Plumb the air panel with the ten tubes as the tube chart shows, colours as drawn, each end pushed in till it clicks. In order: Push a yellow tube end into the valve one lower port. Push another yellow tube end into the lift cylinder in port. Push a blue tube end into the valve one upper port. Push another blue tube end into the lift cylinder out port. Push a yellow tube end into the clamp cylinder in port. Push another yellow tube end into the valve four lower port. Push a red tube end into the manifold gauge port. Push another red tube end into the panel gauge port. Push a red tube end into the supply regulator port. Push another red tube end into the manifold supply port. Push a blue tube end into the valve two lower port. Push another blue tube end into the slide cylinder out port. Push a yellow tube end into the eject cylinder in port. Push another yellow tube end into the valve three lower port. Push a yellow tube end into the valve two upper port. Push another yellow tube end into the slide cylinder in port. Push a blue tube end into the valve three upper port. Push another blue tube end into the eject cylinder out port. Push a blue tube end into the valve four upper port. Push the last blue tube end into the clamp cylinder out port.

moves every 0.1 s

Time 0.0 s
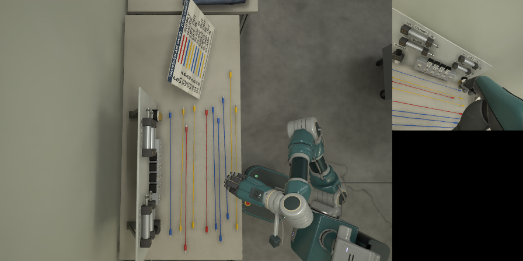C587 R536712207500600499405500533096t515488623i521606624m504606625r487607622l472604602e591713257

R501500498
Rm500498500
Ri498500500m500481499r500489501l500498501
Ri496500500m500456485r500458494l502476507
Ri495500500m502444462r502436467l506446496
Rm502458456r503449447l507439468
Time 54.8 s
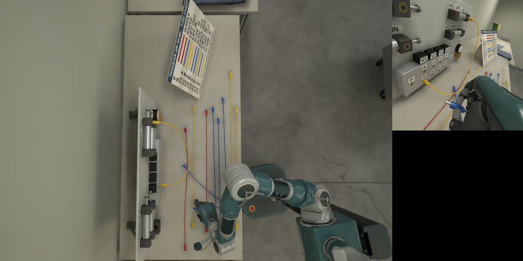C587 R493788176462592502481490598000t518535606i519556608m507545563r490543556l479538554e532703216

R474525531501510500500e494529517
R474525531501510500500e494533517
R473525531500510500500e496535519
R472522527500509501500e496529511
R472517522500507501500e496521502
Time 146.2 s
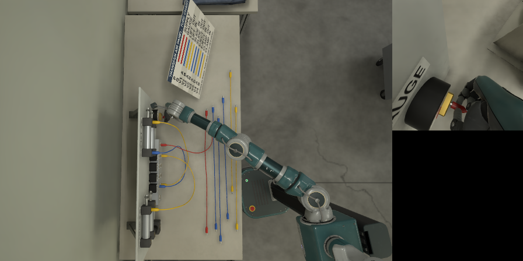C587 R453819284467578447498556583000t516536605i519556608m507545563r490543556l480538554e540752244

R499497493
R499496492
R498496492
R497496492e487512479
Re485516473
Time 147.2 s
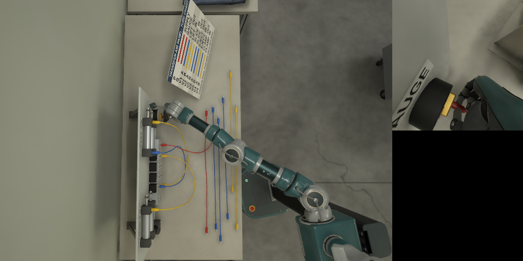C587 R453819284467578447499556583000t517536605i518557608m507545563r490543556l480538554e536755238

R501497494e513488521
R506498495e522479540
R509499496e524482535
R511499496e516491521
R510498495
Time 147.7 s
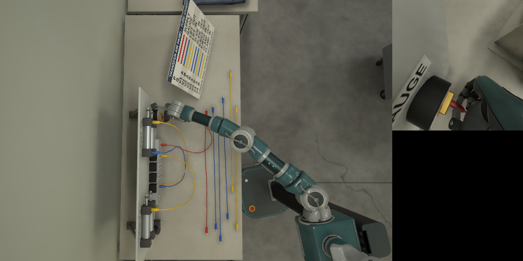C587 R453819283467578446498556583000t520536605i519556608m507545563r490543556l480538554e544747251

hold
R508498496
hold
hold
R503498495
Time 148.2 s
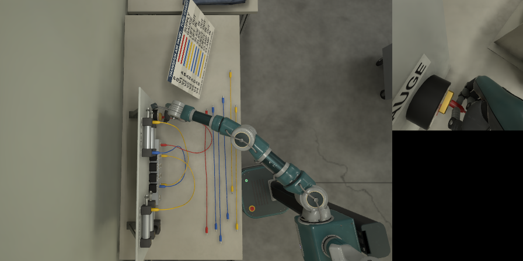C587 R454819283467578446498556583000t520536605i519556608m507545563r490543556l480538554e546746253

R498497494
R496497494
R497497494e477520465
R499498493e484515474
R500498493e493506488
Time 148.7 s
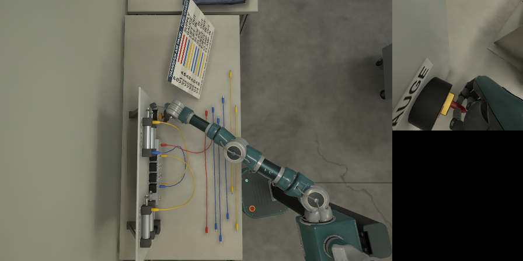C587 R453818284467578447499556583000t518536605i518557608m507545563r490543556l480538554e538753240

Re499501497
hold
hold
hold
hold
hold
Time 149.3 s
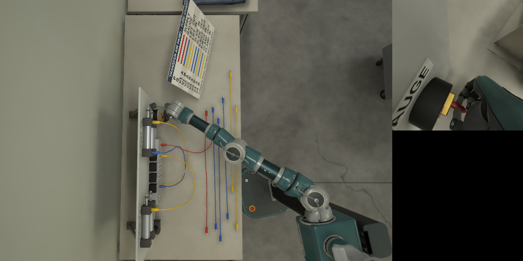C587 R453819283467578447499556583000t517536605i518557608m507545563r490543556l480538554e537754239

R498497494500499502500e510491517
R498498493500499504500e518486532
R498498492499500504500e515491523
R496498492500499503500
R496497492500499502500
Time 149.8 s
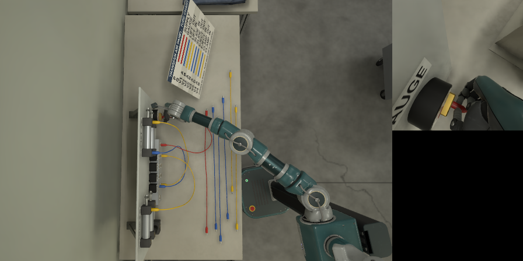C587 R452819284465577447496556583000t517536605i518557608m507545563r490543556l480538554e543750249

hold
R496497493
hold
hold
R499497493
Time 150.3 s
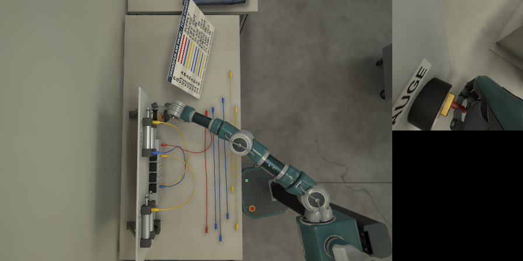C587 R452819284464577447496556583000t517536605i518557608m507545563r490543556l480538554e542750248

R502497494
R504497495
R506497495
R505497495
hold
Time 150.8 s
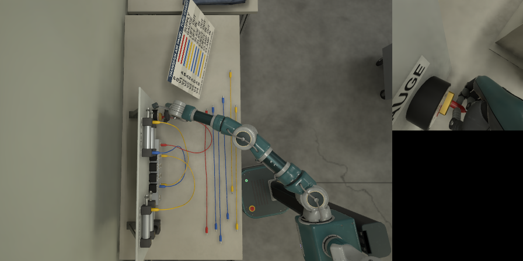C587 R453819283464576446496556583000t519536605i518557608m507545563r490543556l480538554e547747254

hold
Rt501510495i502489494l499500500
R504497496t499500500i500499500l500500501
Rt500499500i500501500l501500500
R504498496t500498500i500501500l501500500
Rt500498499i500501499
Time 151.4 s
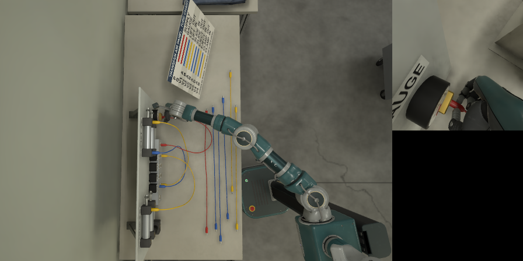C587 R453818283464576446495556583003t519534605i518559609m507545563r490543555l480538554e547747254

R504499497t500497500i500501499
Rt499492502i499508499m500499504r500498503l500500501
Rt499492501i499510499m500499506r500498506l500501503
Rt499495501i499509499m500500506r500499505l500500503
Ri500503500m500500506r500499503
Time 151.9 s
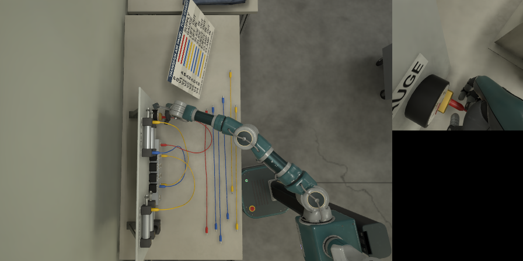C587 R454818283464576446495556583016t518526606i517570607m507544569r490541561l479538557e547747254

Rt499500500i500499500m500500505r500500502l500500501
Rm500499504l500501501
Rm500500503r500500502
Rr500500502l500501501
R505496499l500501501
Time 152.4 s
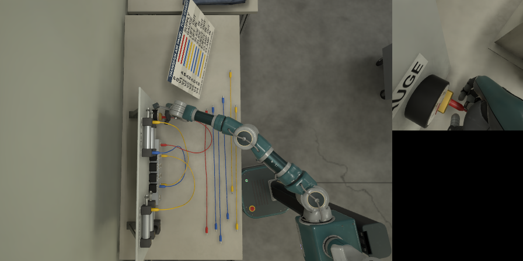C587 R454818283464576446495556583015t517526606i517568607m507544574r491541563l479539559e547747254

R508491502r500500502
R514486506
R521482506501498501500r500500502
R530478504502494501500
R540475500503491500500
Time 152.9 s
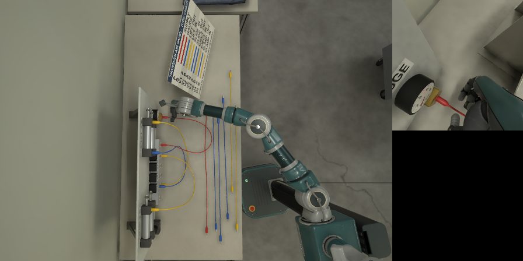C587 R464810286466577446490554583015t517526606i517568607m507544574r491541566l478539559e559741265

R546473495504489500500
R548474491504488501500
R546477483503487501500
R541482471503486500500
R533488459504487501500
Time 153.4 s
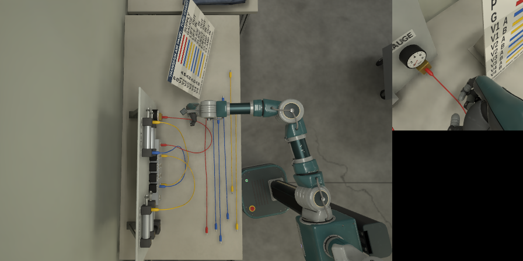C587 R488799277477581446470547583015t517526606i517568607m507544574r491541566l478539559e588739278

R525494451504488503500
R519499447504489503500
R515502445503490503500
R511505444503491503500
R509506445503492503500
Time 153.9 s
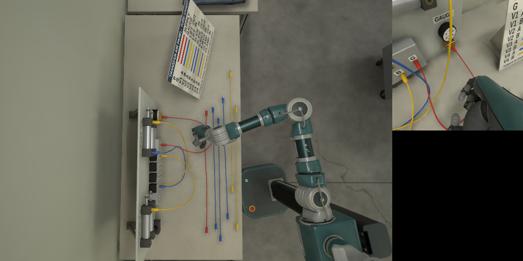C587 R497800249482584449453538580015t517526606i517568607m507544574r491541566l478539559e596740279

R508506445503492503500
R508506444502492503500
R507506444502492503500
R508506444503492503500
R508506444503492503500
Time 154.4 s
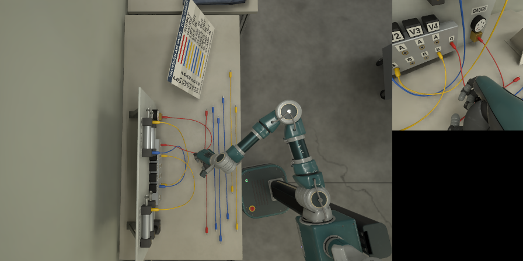C587 R500803219484586451440531574015t517526606i517568607m507544574r491541566l478539559e587739278

R508506444503492503500
R508506445503492503500
R508506445503492504500e458495483
R508507445503493504500e454493478
R508506445503493503500
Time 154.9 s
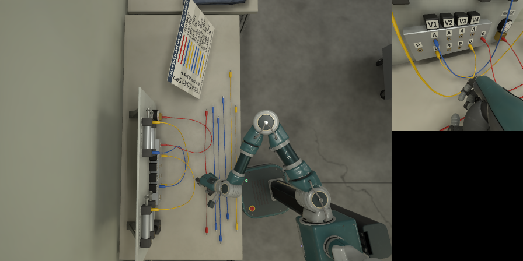C587 R504807190486588454428523566015t517526606i517568607m507544574r491541566l478539559e565738269

R509507444503492503500
R508506444503492503500
R508506445503492503500e457504460
R508506445503492503500
R508506445504491504500
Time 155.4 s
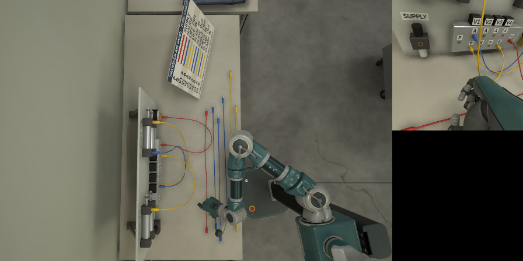C587 R508811160487590458418515555015t517526606i517568607m507544574r491541566l478539559e541741247

R508507445504490504500
R508508446504493504500
R507510449502499503500
R506516460501502502500e484514453
R503525479501501503500
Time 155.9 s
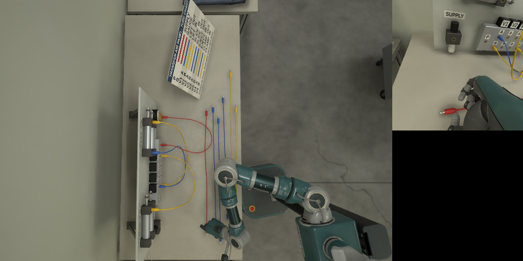C587 R511817136485591461414508551015t517526606i517568607m507544574r491541566l478539559e527747219

R501526494
R501520500500499502500
R501511500
R502504499501499500500
R501500499501499500500
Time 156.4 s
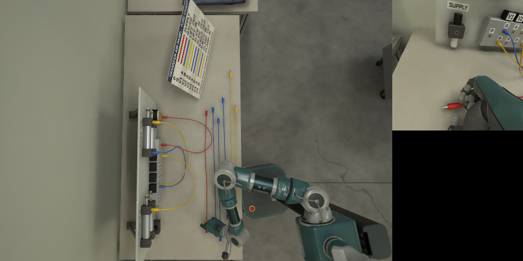C587 R511826135483591463413505550015t517526606i517568607m507544574r491541566l478539559e527753215

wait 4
R500500500
hold
hold
R501500499
hold
hold
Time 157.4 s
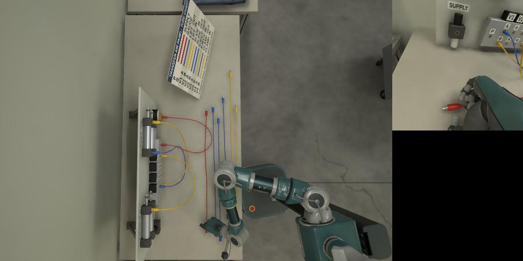C587 R511826135483591462413504550015t517526606i517568607m507544574r491541566l478539559e527753216

R500501499500499501500
R498503498501497502500
R497504498501496502500
R497504498501496502500
R498504499501496502500
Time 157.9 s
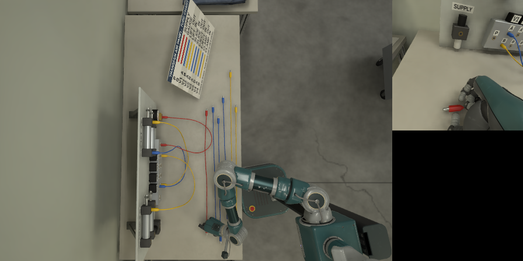C587 R509828135483591463411502545015t517526606i517568607m507544574r491541566l478539559e527753215

R499504499501496501500
R499504499
R500505499
R501506499
R501505499500500501500
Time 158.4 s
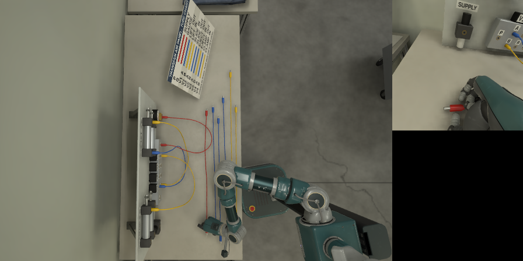C587 R508830135483591463409501542015t517526606i517568607m507544574r491541566l478539559e527754215

R501505499
R501505499
R501505500
R501499500
hold
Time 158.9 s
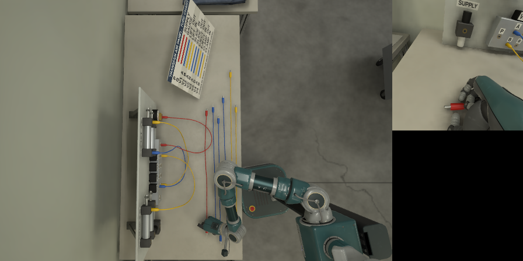C587 R508832135483591463409500542015t517526606i517568607m507544574r491541566l478539559e527755215

hold
R501500499
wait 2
Rt500503500i500498500
Rt500505500i500495500
R501501499
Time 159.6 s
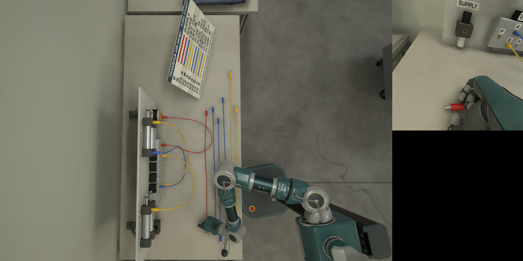C587 R508832135483591463409500542012t517528606i517566607m507544574r491541566l478539559e527755215

Ri500495500
Ri500495500
Rt500501500
Rt500502500i501495500
Rt500503500i501495500
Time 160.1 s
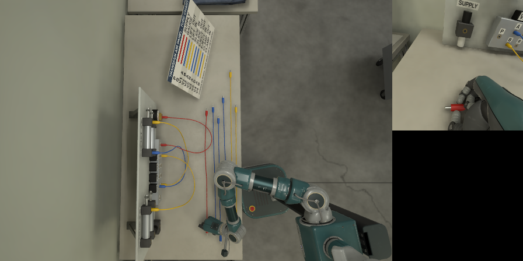C587 R508832135483591463409500542005t518531606i518560608m507544574r491541566l478539559e527755215

Rt500504500
R501500500t500503498i500497498m500500499
Rt501512494i502490493m500500497r500500497l501500498
Rt502518489i503484488
Rt501514493i502488493m500500497l501500497
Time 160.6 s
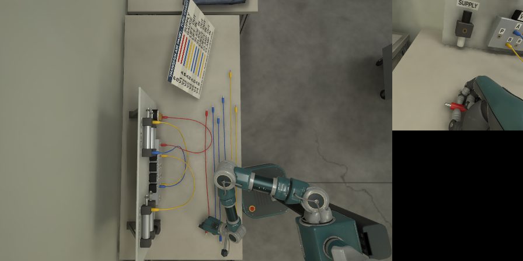C587 R508832135483591463409500542001t518534605i519556606m507544572r491541564l479539558e527755215

R501500499t501510496i501491497m500500497r499500497
Rm500500497l500500498
R501501499m500500497r500500497l500500498
Rt501512493i500490494m500500497r500500497l500501498
Rt502514492i502488493m500500497l500501498
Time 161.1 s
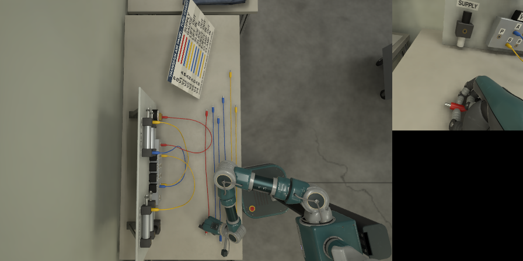C587 R508832135483591463409500542001t518534606i519556607m507544567r490540560l479540554e527755215

Rt502516490i503486491m500500497r500501497l500501498
Rt502518489i504484490m500500497l500501498
Rt502520487i504482488l500501498
Rt502521487m500501498r500501499
hold
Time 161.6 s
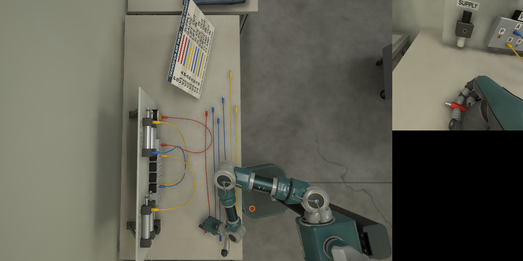C587 R508832135483591463409500542000t519535606i519556607m507545563r490542557l478541551e527755215

Rr499501499
hold
Rr500501499l502497503
hold
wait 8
R501495499
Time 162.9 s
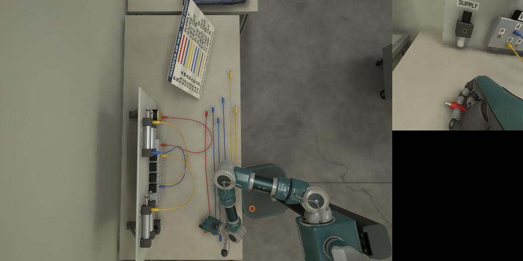C587 R508832135483591463409500542001t519535606i519556607m507545563r490543556l480538554e527755215

R502489499
R503479497500501500500
R505472494500503499500
R509465489500508499500
R514461484499512498500
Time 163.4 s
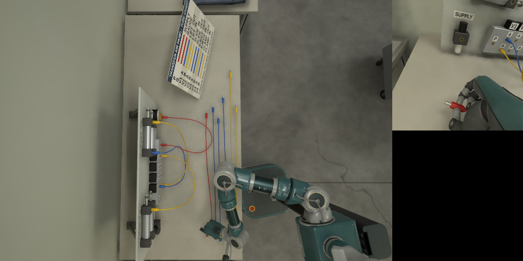C587 R510820133482591464412501547000t519535606i519556607m507545563r490543556l480538554e526750213

R516459480499514497500
R516458479499515497500e493480467
R514458480500516497500e493462461
R512459482500516497500
R505466487499517497500e501458471
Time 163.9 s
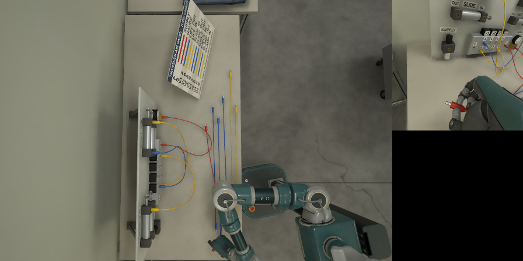C587 R517798123477592468428506569000t519535606i519556607m507545563r490543556l480538554e523737196

R496475494499518497500e503460479
R488486501499519497500e503473489
R483496506498518497500e501493499
R475504511497518498500e499505507
R470511515497518498500e498512511
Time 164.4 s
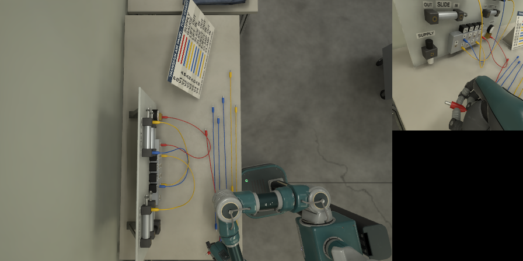C587 R511792123472592473453512587000t519535606i519556607m507545563r490543556l480538554e524727191

R467517519498517498500e499505510
R466521521498516499500e500500508
R465521521498515499500e500505510
R465521521498515499500
R464522522498515499500
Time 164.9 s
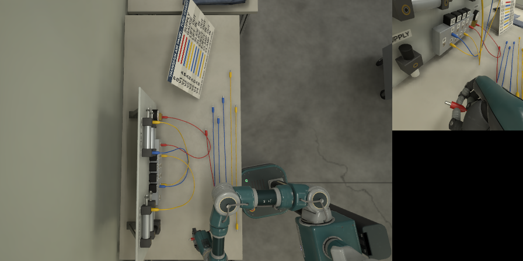C587 R490803136468592478485517597000t519535606i519556607m507545563r490543556l480538554e523731196

R464521520498514499500
R466518516498512499500
R467512512498510499500
R469507508
R473504504
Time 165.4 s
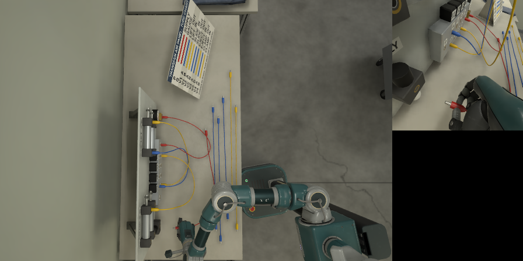C587 R471812144466592482505521598000t519535606i519556607m507545563r490543556l480538554e523738195

R480502501
R487500500
R495499499e500506496
hold
hold
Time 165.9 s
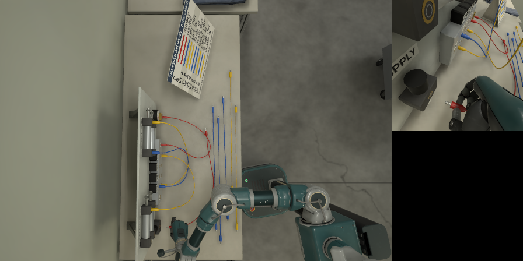C587 R464812144466592482505521598000t519535606i519556607m507545563r490543556l480538554e523740193

hold
R495499500500501501500
R489499500500502501500
R487499500500502501500
R488499500
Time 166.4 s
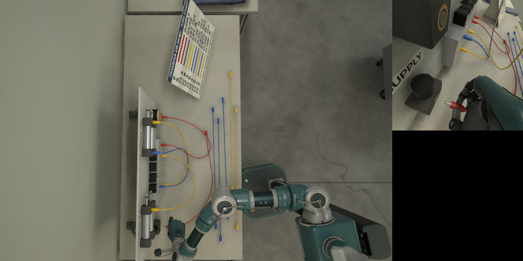C587 R460812145465592483507521598000t519535606i519556607m507545563r490543556l480538554e523741190

R492499499
R495499499
R497500500
R498500500
R498499499
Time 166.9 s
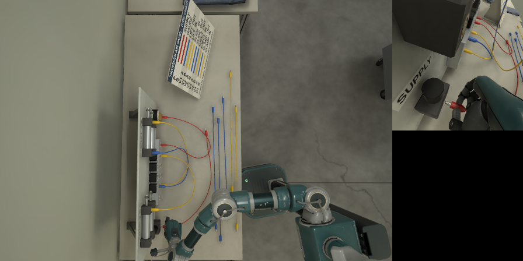C587 R456812145464592482507521597000t519535606i519556607m507545563r490543556l480538554e523742188

R498499499
R497499499
R497499499
R498499500
R499499500500501501500
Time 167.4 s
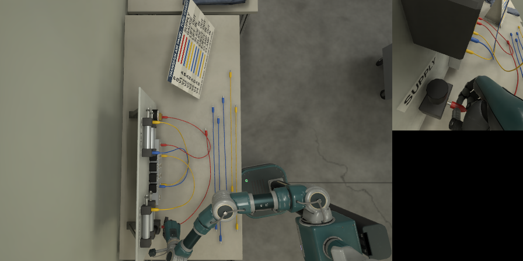C587 R455812145465592482507521597000t519535606i519556607m507545563r490543556l480538554e523742187

hold
hold
R497499500
R495499500
R494499500
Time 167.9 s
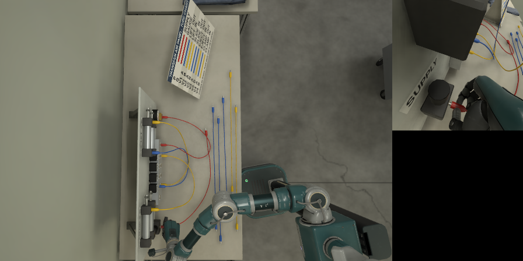C587 R454812145464592483507521597000t518536606i519557607m507545563r490543556l480538554e523743186

R493499500
R492499500
R492499500
R494499500
R494499500
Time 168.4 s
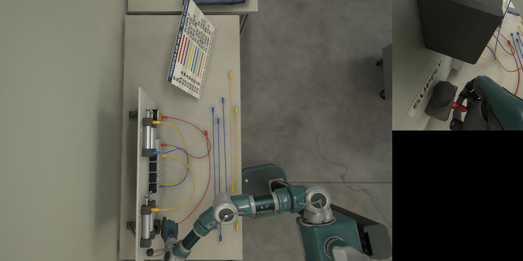C587 R452812145464592483508521597000t517536605i519557607m507545563r490543556l480538554e524744183

hold
hold
hold
R498499500
R501499500
R503499500
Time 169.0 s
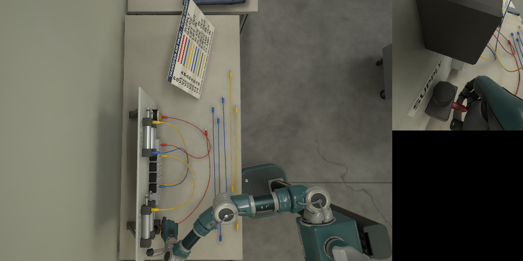C587 R452812145464591483507521597000t517536605i519557607m507545563r490543556l480538554e524743184

R504499500
R504499499
R504499499
hold
hold
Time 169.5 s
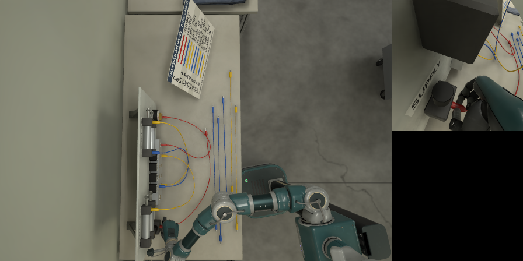C587 R452812145464592483507521597000t518536606i519556607m507545563r490543556l480538554e523743185

hold
Rt501511494i502490494l500499500
Rt499500500i500499500l500500501
R503499499t500499500i500501500l500501500
Rt500499500i500501500l500501500
Rt500498499i500502499
Rt500497499i500502499
Rt499492501i499508500m500499504r500498504l501500502
